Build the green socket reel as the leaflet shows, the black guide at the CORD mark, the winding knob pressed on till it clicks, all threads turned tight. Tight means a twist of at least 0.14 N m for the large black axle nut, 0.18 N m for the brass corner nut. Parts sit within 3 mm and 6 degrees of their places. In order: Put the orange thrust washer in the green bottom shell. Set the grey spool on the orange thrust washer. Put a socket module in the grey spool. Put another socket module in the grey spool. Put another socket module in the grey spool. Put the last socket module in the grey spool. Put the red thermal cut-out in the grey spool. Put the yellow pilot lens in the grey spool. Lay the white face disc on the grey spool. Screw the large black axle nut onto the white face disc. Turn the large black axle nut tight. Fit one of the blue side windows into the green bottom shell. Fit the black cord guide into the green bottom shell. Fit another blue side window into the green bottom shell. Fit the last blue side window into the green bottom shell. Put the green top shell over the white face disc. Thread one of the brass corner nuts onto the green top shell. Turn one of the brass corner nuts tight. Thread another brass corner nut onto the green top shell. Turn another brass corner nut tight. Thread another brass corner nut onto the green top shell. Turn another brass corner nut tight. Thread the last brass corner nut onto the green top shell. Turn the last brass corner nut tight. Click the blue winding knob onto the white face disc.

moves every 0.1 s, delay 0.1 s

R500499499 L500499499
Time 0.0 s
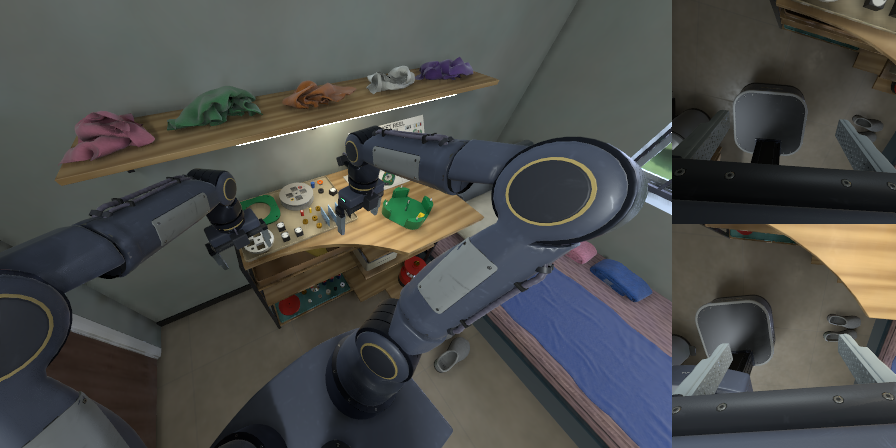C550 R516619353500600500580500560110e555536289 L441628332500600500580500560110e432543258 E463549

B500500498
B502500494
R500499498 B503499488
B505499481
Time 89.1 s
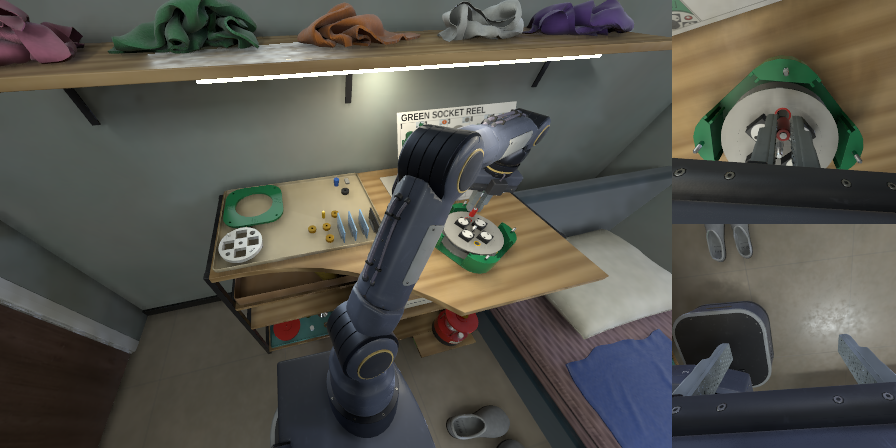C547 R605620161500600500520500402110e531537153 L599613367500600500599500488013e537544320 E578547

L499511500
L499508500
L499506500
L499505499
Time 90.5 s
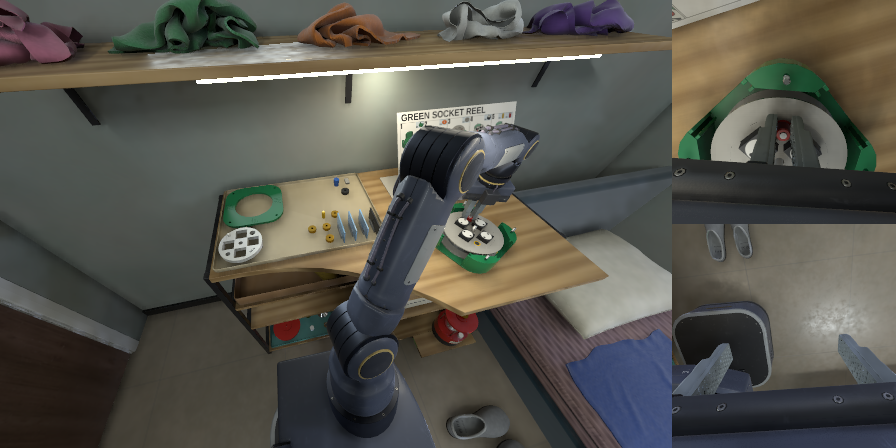C547 R605620161500600500520500402110e531537152 L599620367500600500599500488013e538544320 E578547

hold
hold
L499499500500501501510
L499499500500501500505
L499500500500500500500
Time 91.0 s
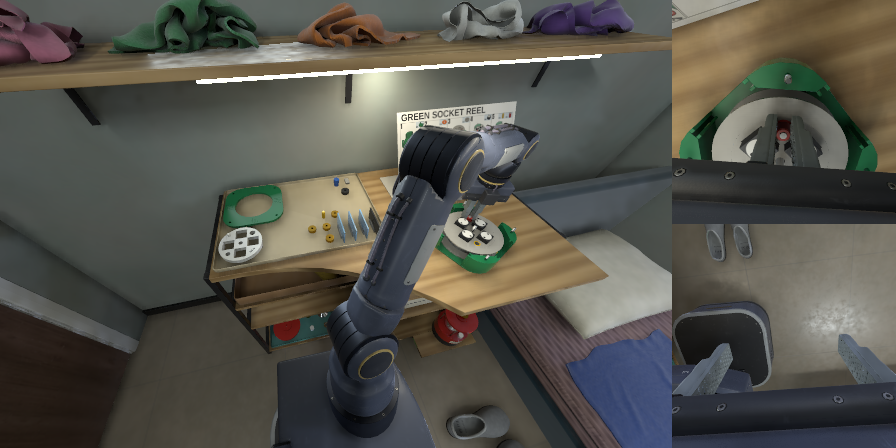C547 R605620161500600500520500402110e531537152 L599620367499600500599501487013e538545320 E578547

L499499500
hold
hold
hold
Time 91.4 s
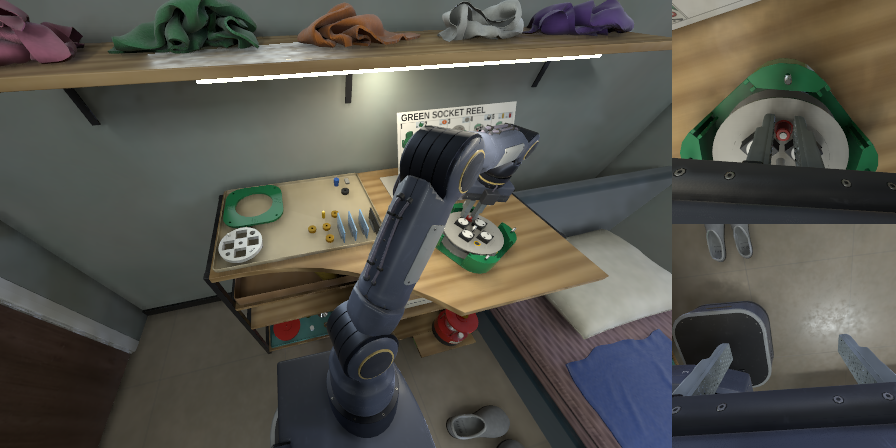C547 R605620161500600500520500402110e531537152 L599620367500600500599500487018e538545320 E578547

hold
L499492499
L497484499500500500505
L487478501
L474478502
L459485503500499500500
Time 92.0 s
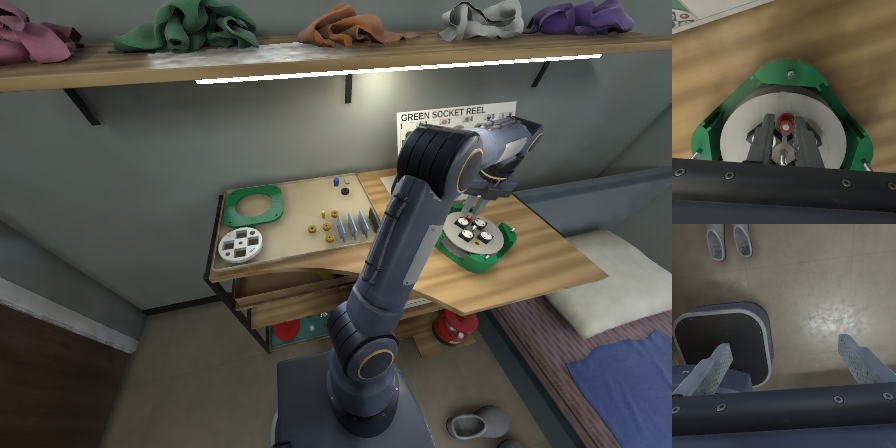C547 R605620161500600500520500402110e531537152 L596613367500600500599500487018e533542319 E578547

L449493504
L445499505500499500500
L445500505500499500500
L444500505500499500500
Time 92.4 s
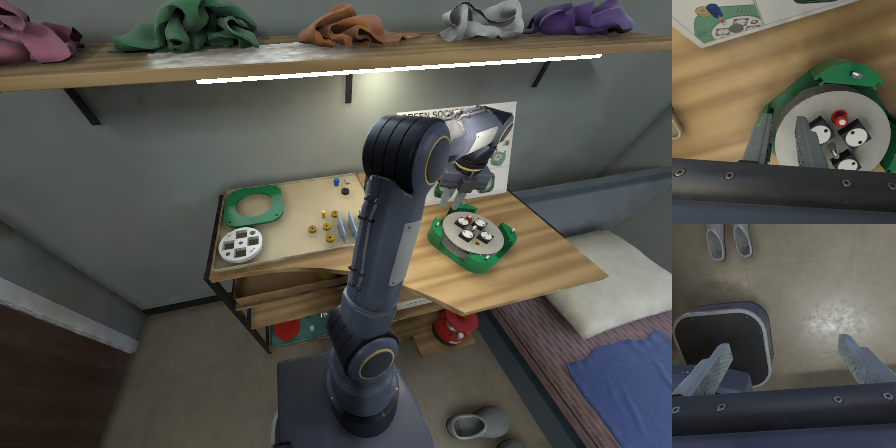C547 R605620161500600500520500402110e531537153 L576611369500600501599500488023e517538315 E578547

L445500504
L445500504500499500500
L446500504
L444499505500499501500
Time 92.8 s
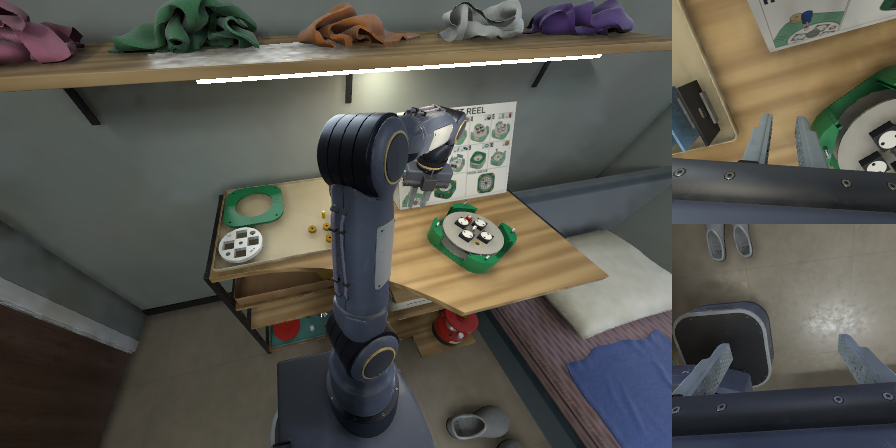C547 R605620161500600500520500402110e531537153 L553611371501600501599500490023e504536309 E578547

L446499505499499501500
L446500504
L444500504500499500500
L445500504500499500500
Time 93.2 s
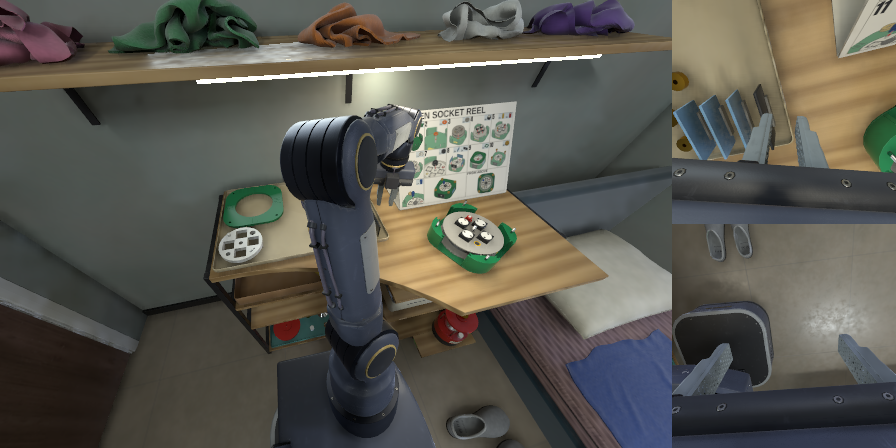C547 R605620161500600500520500402110e531537153 L530611373500600500600500491023e496535304 E578547

L446500505500499500500
L446500505500499501500
L446500505500498501500
L447502504
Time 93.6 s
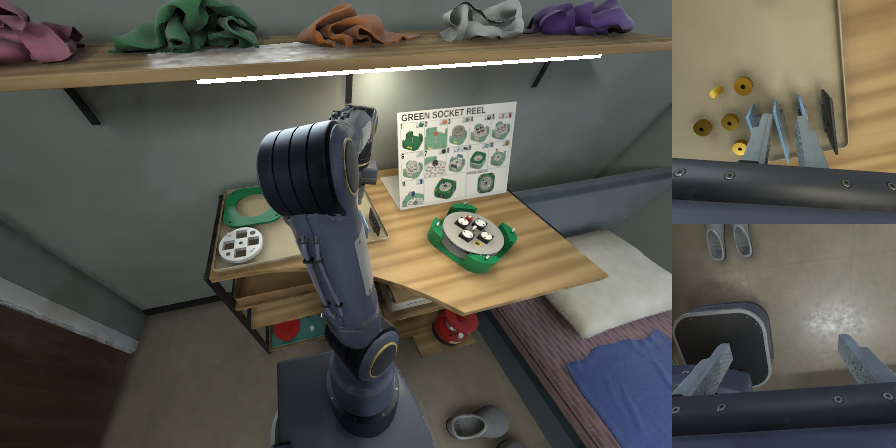C547 R605619161500600500520500402110e531537153 L508611375500600500600500492023e493535300 E578547

L452506504e501500502
L467513503
L482518502
L494513500
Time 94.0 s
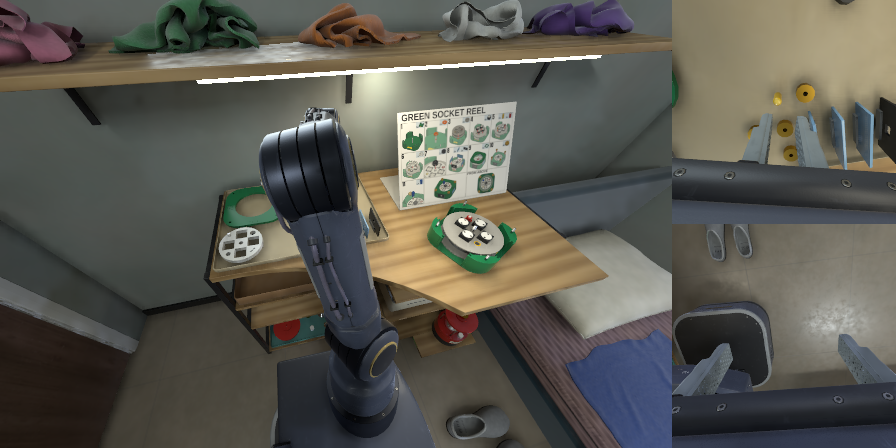C547 R605619161500600500520500402110e532537153 L491615376500600500600500493023e495535302 E578547

L498505499
hold
hold
hold
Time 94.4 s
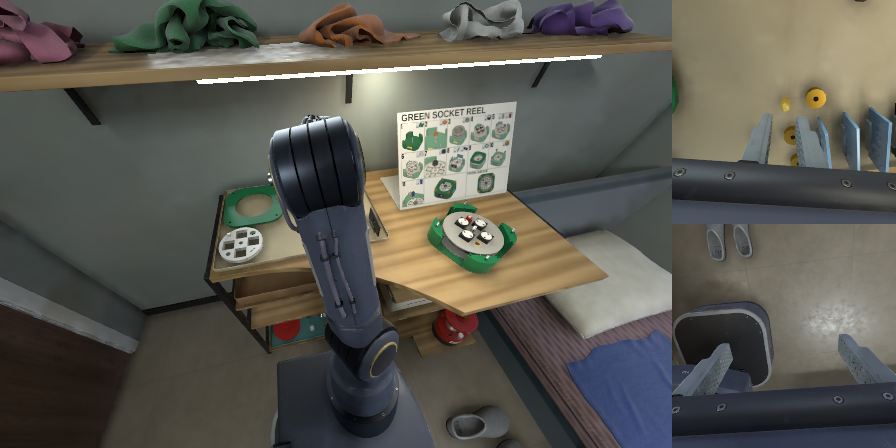C547 R605620161500600500520500402110e531537153 L490618376500600500600500493023e495535302 E578547

hold
L501500500
L501500501
hold
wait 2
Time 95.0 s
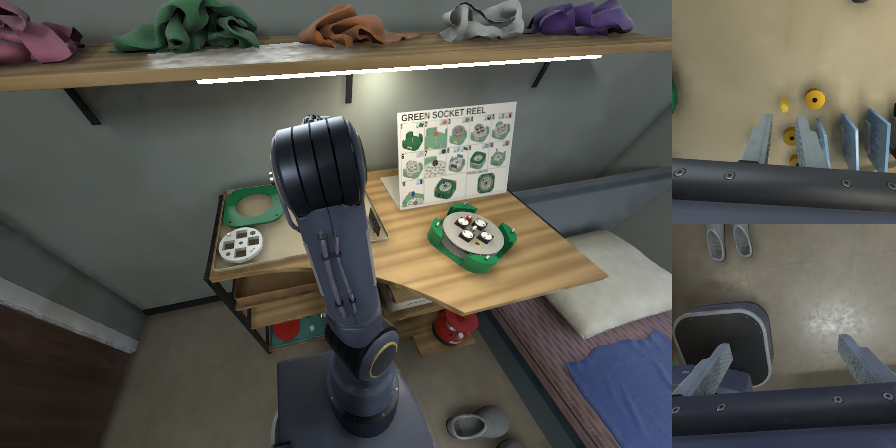C547 R605620161500600500520500402110e531537153 L490618377500600500600500493023e496535303 E578547

L500509499500499499500
L500519498
L500522499
L500518499
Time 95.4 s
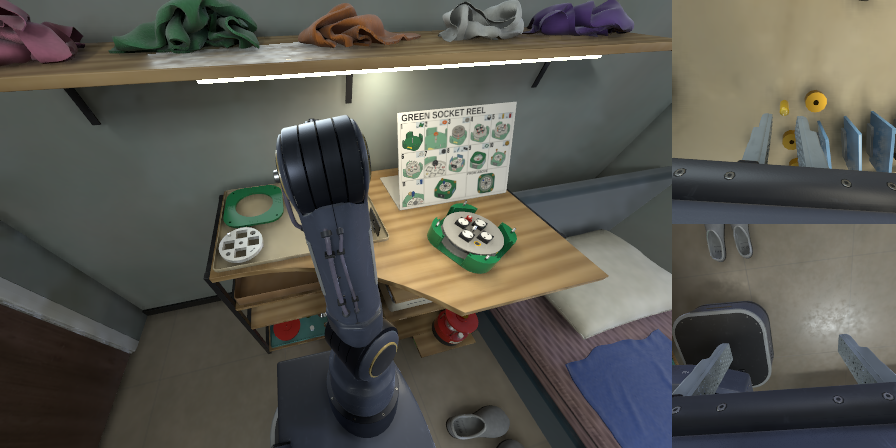C547 R605620161500600500520500402110e531537153 L490623376501600500600499494023e499535305 E578547

L499510500
L499503500
hold
L500499499501500500477
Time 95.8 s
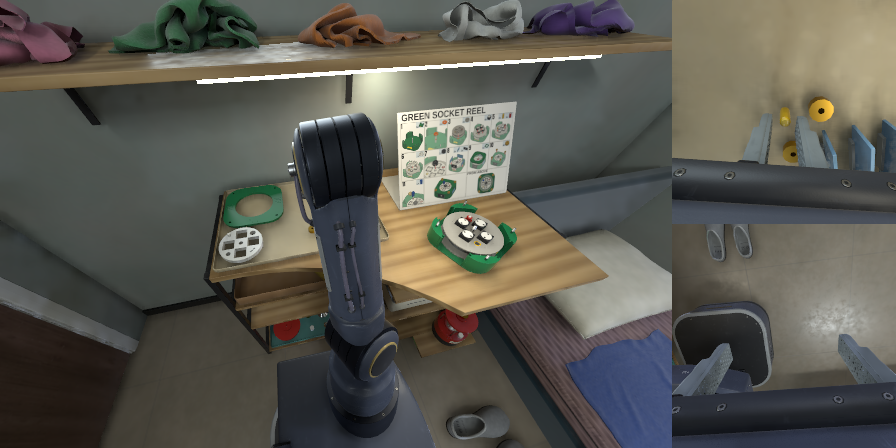C547 R605620161500600500520500402110e531537153 L490627376501600500600499494023e501535306 E578547

L500500499
L500500500500500500500
hold
hold
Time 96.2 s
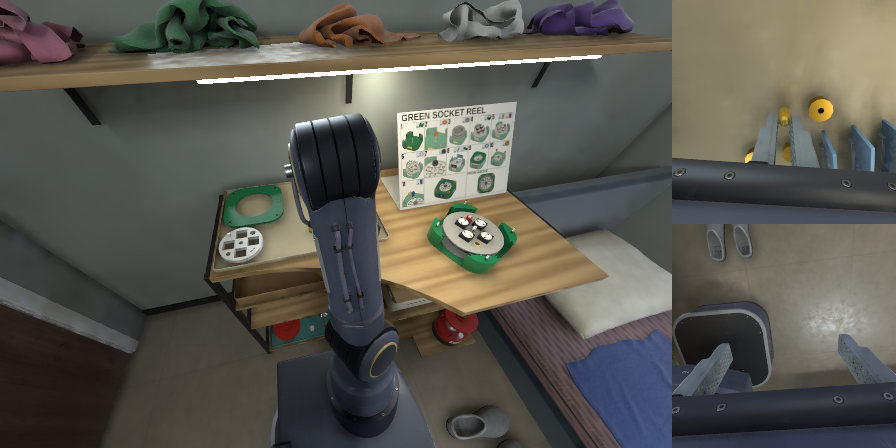C547 R605620161500600500520500402110e531537153 L490627376500600500600500494009e500535306 E578547

hold
hold
hold
L500491499
L501481499
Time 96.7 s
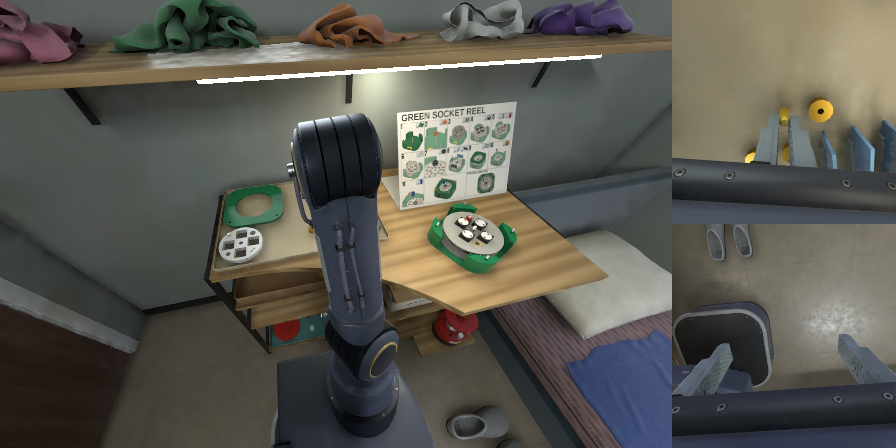C547 R605620161500600500520500402110e531537153 L490627376500600500600500494010e499535305 E578547

L506470497
L514465495
L528471490
L541482485500501500500
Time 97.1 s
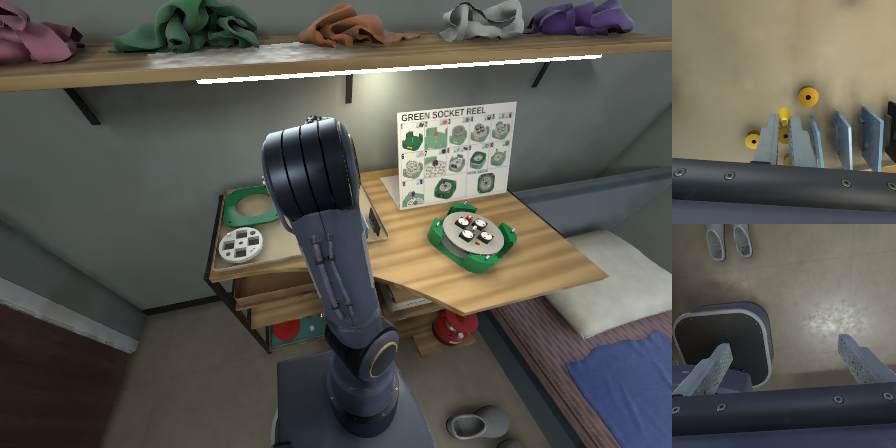C547 R605620161500600500520500402110e531537153 L493616375500600500600500494010e493535300 E578547

L549490483
L550493483499501500500
L550494483
L551494483500501499500
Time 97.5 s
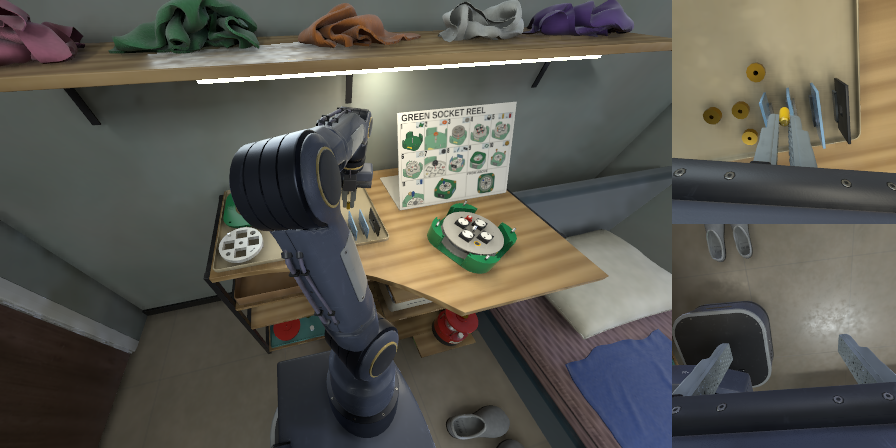C547 R605620161500600500520500402110e531537153 L514610368499600500600501493010e488536297 E578547

L551494482500501499500
L549494483
L551494483499501500500
L551495483
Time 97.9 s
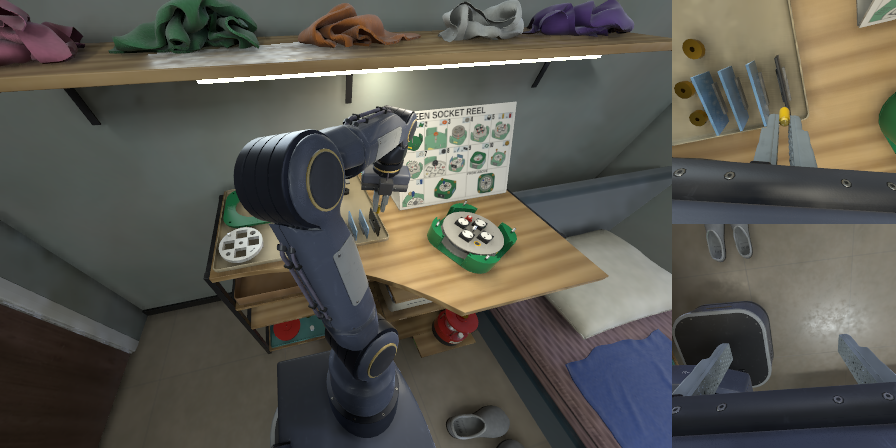C547 R605620161500600500520500402110e531537153 L536608361500600500600500492010e491536300 E578547

L550496483500501499500
L549496483500501499500
L551496483500502499500
L551497483
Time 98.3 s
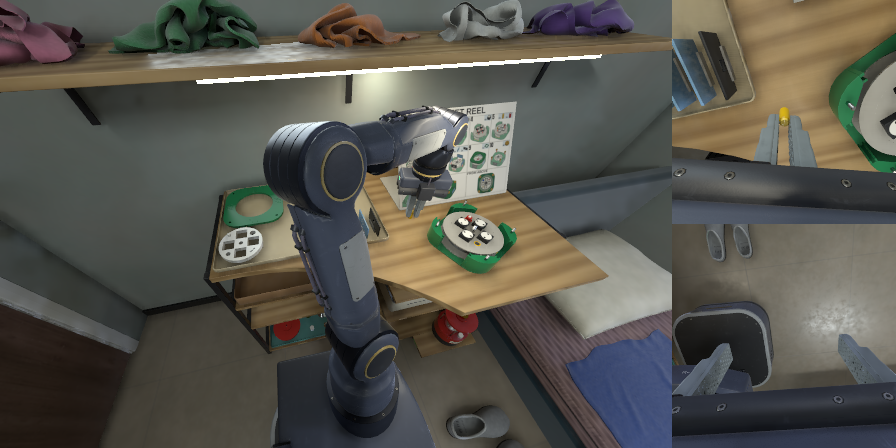C547 R605620161500600500520500402110e531537153 L556606354500600500600500490010e498535306 E578547

L551498483
L549499483500501500500
L550499483
L550499483500501499500
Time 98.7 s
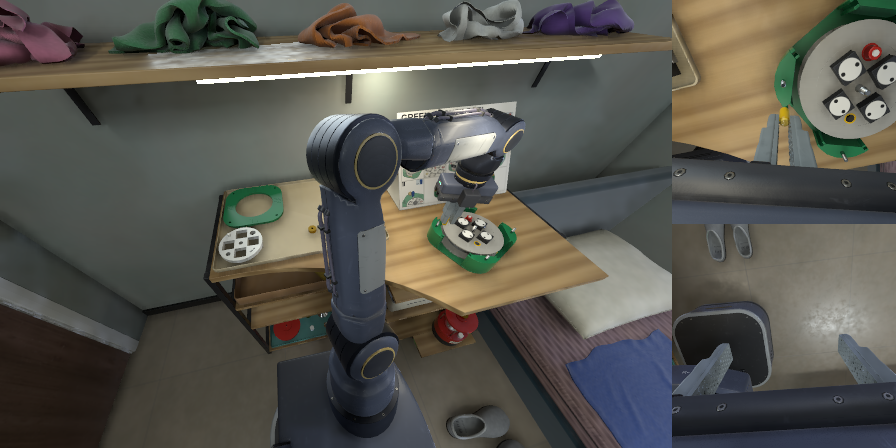C547 R605620161500600500520500402110e531537153 L578605347499600500599501489010e511536313 E578547

L545499485
L538501487500501499500
L522506492
L507510497
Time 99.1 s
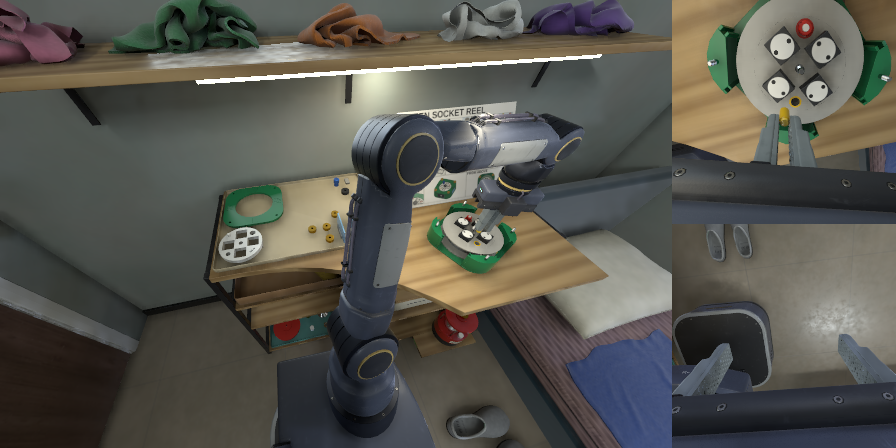C547 R605620161500600500520500402110e531537153 L595606341500600500599500488010e522538316 E578547

L499508500
hold
hold
hold
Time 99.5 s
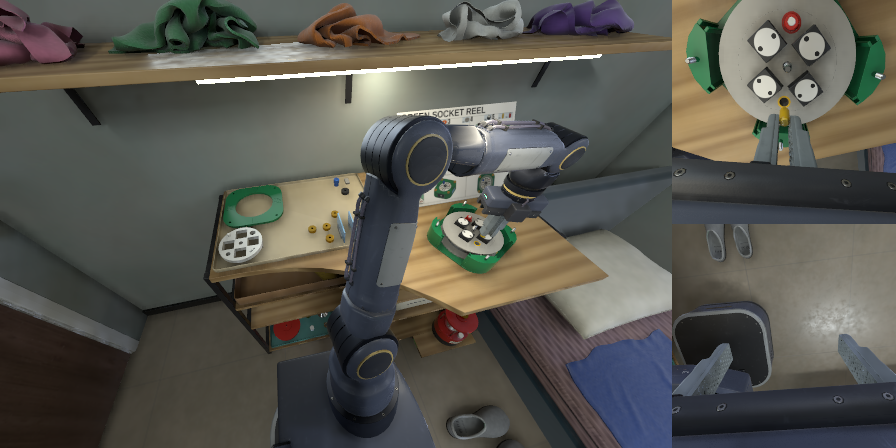C547 R605620161500600500520500402110e531537153 L596609341500600500599500488010e523539316 E578547

hold
hold
L498499499
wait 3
L499508501
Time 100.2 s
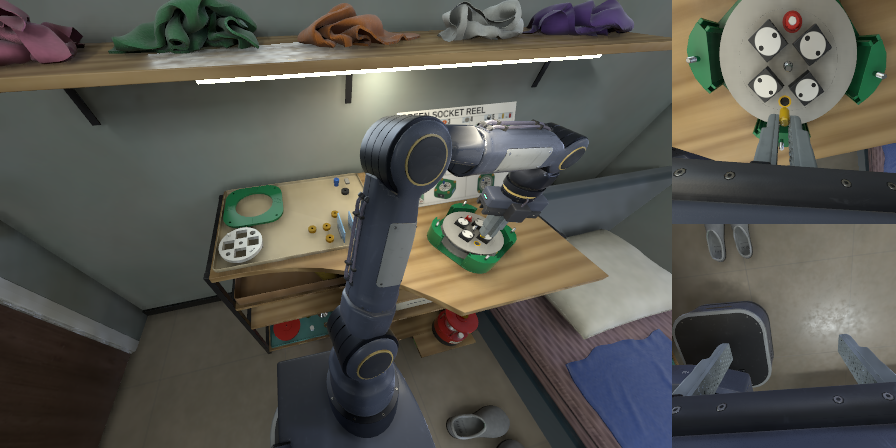C547 R605620161500600500520500402110e531537153 L596609341500600500599500488010e522538316 E578547

L499517502
L499519501
L499516500
L499511500
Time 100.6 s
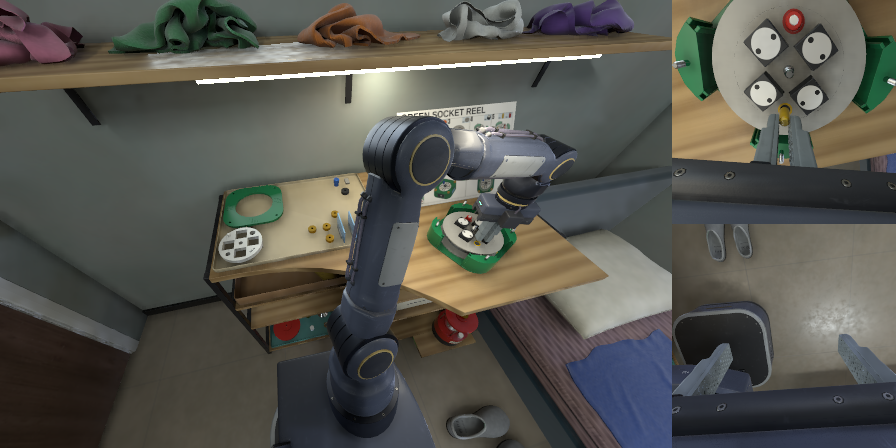C547 R605620161500600500520500402110e531537153 L596616341500600500599500488010e524539317 E578547

L499508500
L499507501
L499509501
L499507500
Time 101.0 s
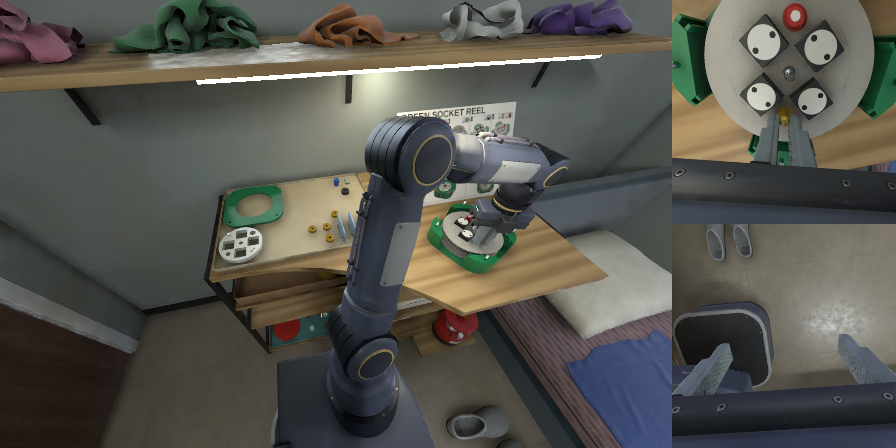C547 R605620161500600500520500402110e531537153 L596619341500600500599500488010e524539317 E578547

L499506500
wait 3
L499502501500500500510
L499502501500500500505
hold
